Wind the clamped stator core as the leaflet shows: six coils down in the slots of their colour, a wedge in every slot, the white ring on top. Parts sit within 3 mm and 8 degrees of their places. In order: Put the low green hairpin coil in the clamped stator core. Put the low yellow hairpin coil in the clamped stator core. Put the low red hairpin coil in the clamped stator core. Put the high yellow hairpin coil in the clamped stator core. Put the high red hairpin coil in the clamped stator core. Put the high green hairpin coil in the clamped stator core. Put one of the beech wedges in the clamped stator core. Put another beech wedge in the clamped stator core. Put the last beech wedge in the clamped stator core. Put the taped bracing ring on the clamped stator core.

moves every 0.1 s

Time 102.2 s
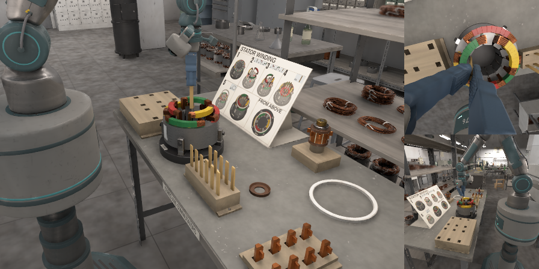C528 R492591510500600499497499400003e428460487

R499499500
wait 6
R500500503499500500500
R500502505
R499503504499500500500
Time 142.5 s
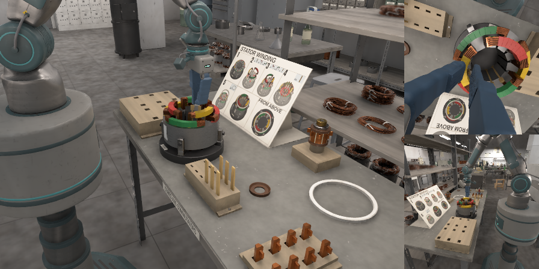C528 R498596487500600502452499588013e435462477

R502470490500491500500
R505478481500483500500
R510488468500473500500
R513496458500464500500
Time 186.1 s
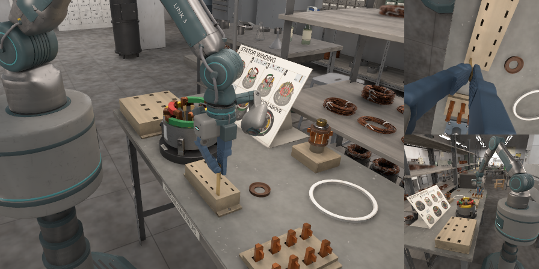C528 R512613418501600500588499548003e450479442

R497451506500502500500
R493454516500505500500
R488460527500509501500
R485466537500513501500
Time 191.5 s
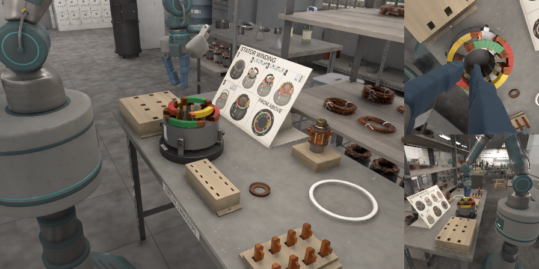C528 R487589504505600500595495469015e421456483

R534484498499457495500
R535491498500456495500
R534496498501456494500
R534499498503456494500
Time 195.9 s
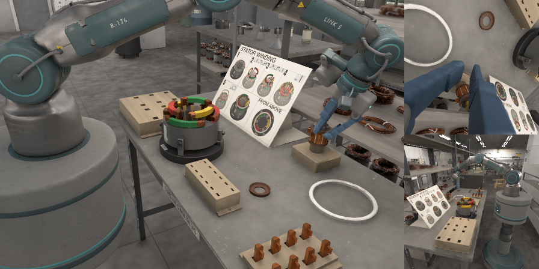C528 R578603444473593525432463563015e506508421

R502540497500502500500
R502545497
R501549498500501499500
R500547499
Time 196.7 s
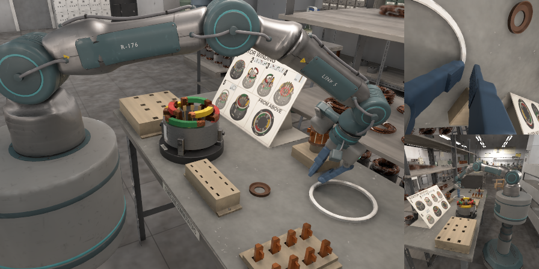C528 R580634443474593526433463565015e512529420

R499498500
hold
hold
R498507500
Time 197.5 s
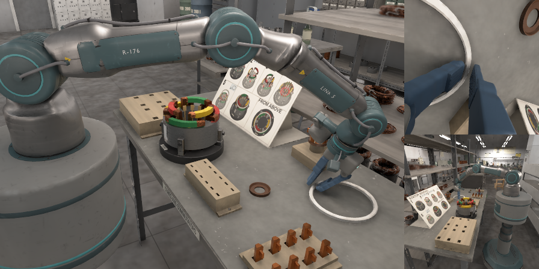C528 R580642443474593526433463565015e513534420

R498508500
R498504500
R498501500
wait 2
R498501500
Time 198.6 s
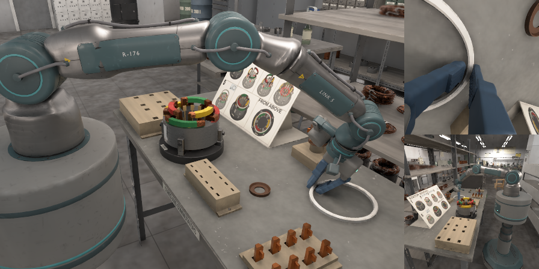C528 R580644442474593526433464565013e514536420

hold
hold
R497502501500500500500
hold
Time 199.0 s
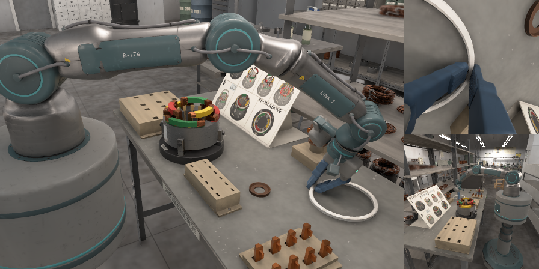C528 R580644442474593526433463565009e514537420

hold
hold
hold
R498488501
R498474501
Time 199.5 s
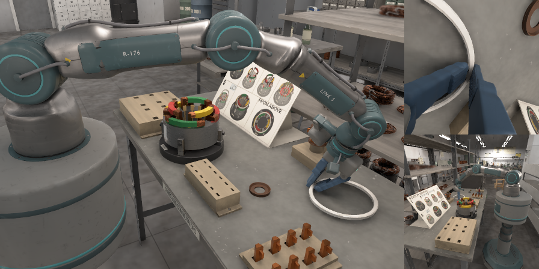C528 R580642443474593526433463565009e514536420

R498457500
R497448499
R499444499
R499444500
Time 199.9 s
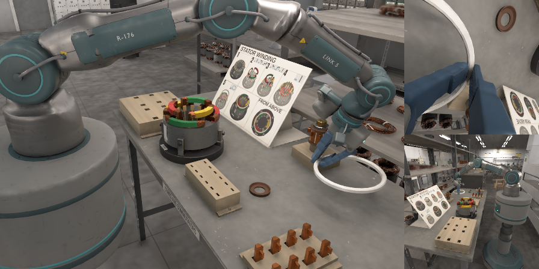C528 R580620443475593526433464565009e510520420

R499446500
R497449500
R493459502500499501500
R487469506500497501500
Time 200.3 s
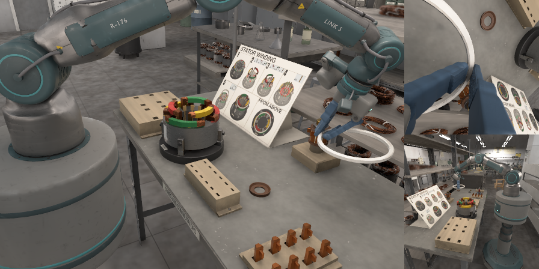C528 R578601443474593526433463564009e506508420

R474477513500495500500
R460482519500492500500
R452485522500491500500
R451489522500490501500
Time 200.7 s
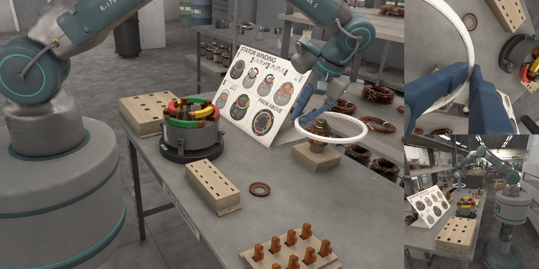C528 R562594452471593523426463556008e497493425

R451493523500490501500
R451495523500490501500
R450495523500490501500
R450496523500490501500
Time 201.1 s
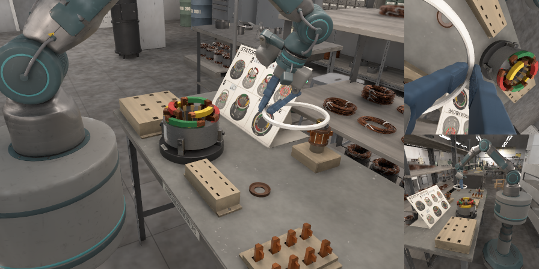C528 R541593462467593518418462544008e486480431

R450497523500490500500
R451497523500490500500
R451498523500490501500
R451499523500490501500
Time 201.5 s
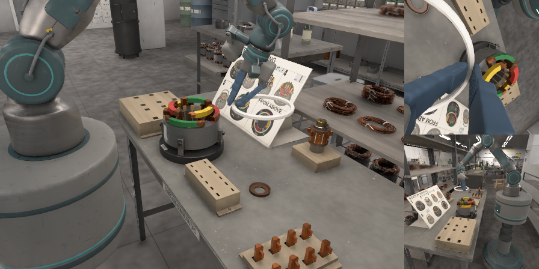C528 R520592473464593512413462531008e476472437

R451499523500490501500
R451498523500490501500
R450499523500491501500
R451500523501491500500
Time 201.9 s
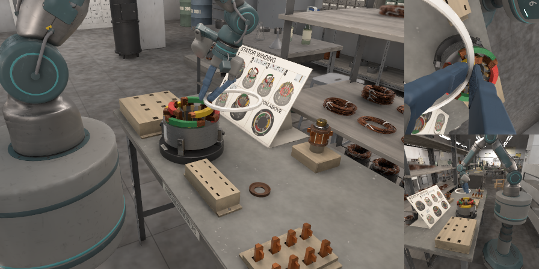C528 R499593484462592507409462518008e466467444

R451501522501490501500
R452502522500490501500
R452504523500491501500
R454505522500491500500
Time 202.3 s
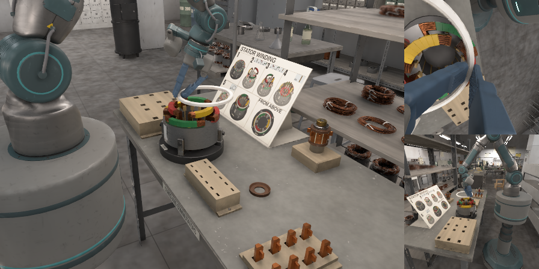C528 R478595494461592501408461505008e457464450

R464508517501493500500
R476510511501495501500
R488507505
hold
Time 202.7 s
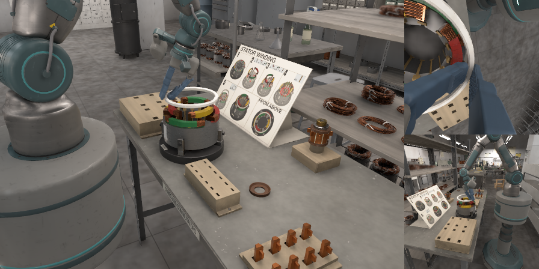C528 R469598499460592499408460499008e453465456

hold
R500498499500500499500
hold
R499499499
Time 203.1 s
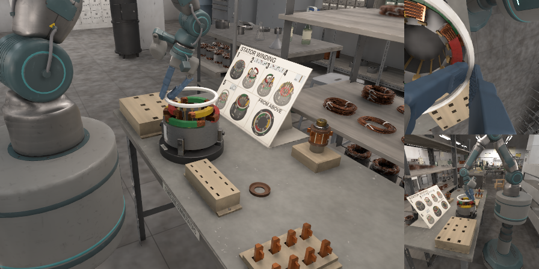C528 R469598499461592499408461499008e453465456

R499500499500500500500
R499504499500500503500
R499508499501500506500
R499508499501500508500
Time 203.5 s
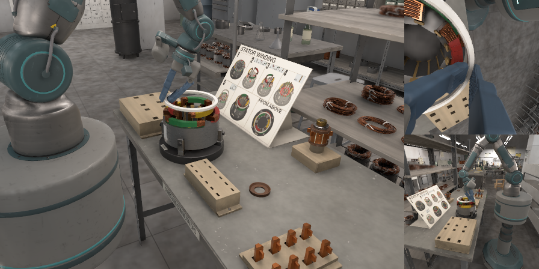C528 R469601499455589499411455498008e456467457

R499505499500500508500
R499502499500500505500
hold
R499499499
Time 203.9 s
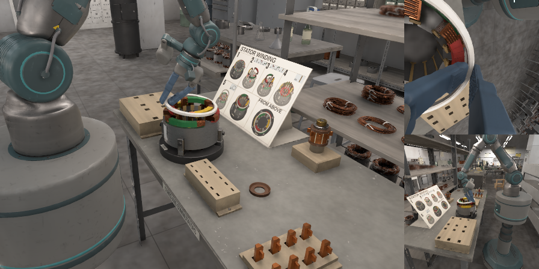C528 R469602498449586499414449498008e460471459

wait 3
R500499499
hold
R500499499
hold
hold
R499499499500500500515
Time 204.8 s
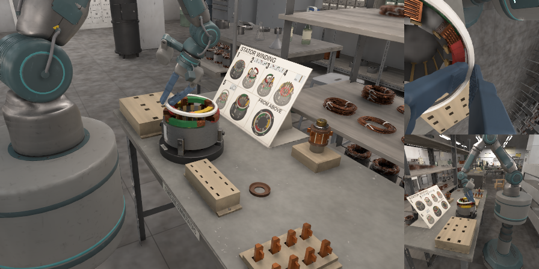C528 R469602498449586499414449498008e460471459

R499499499500500500504
hold
hold
R499499499
R497498499
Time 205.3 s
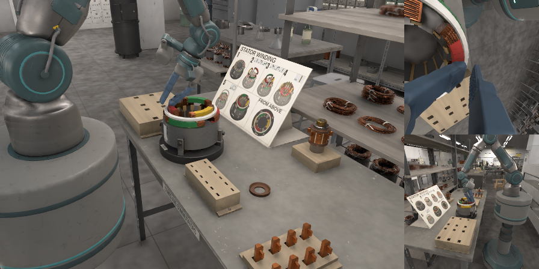C528 R469602498449586499414449498012e460470459

R497493499
R498485499
R499477499
R499472499
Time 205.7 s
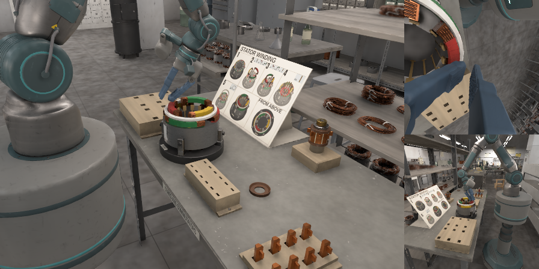C528 R469597498450586499414450498013e457467456

R499476500
R499488500
hold
hold
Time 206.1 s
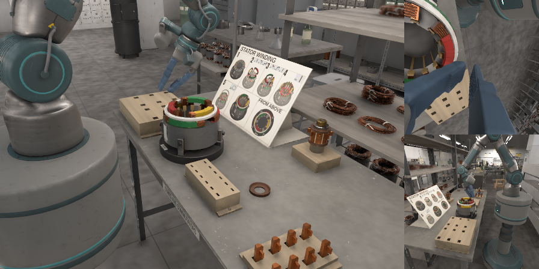C528 R469591498450586499414450498013e455465454

R499487498500499498540
R498475496500499495540
R496472493500500490540
R494476490501500486540
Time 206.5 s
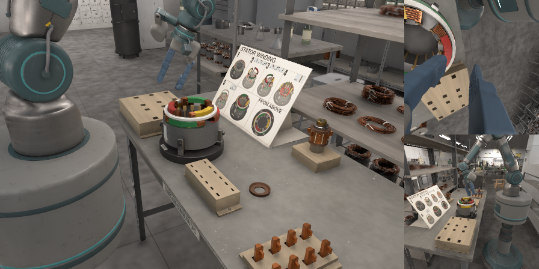C528 R468583497457590499410456498052e447459448

R494479489501500484538
R495482488501500483500
R495484488501500483500
R495485488501500484500
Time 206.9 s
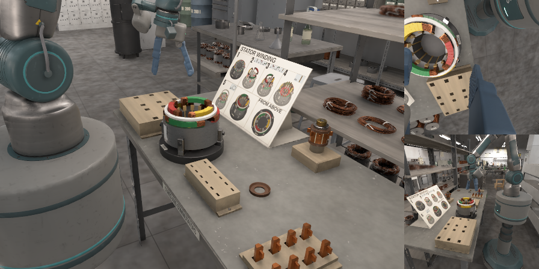C528 R466575492480598500402480498090e431451436

R495486489500500485500
R496487490500500487500
R497491494500499492500
hold
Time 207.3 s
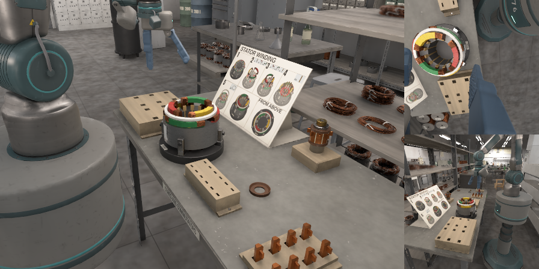C528 R464570488499600501400499497090e421448426

R500500500500500500500
R500500499
hold
hold
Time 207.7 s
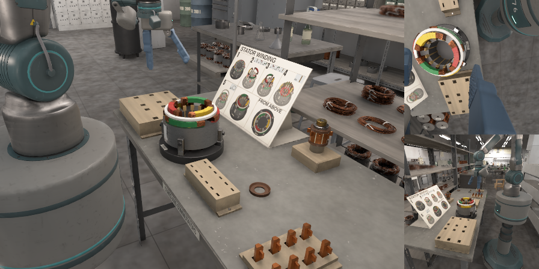C528 R464570488499600501400499497090e421448426

hold
hold
hold
hold
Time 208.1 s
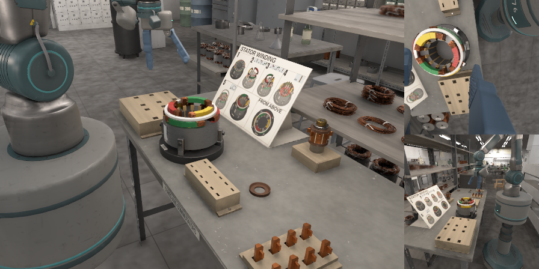C528 R464570488499600501400499497090e421448426

hold
hold
hold
hold
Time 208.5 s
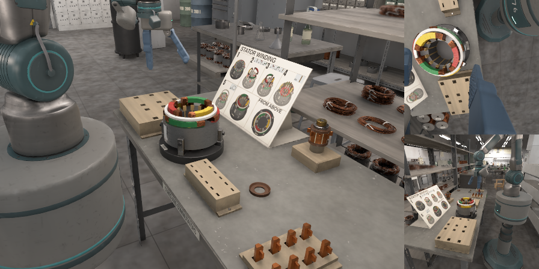C528 R464570488499600501400499497090e421448426

done
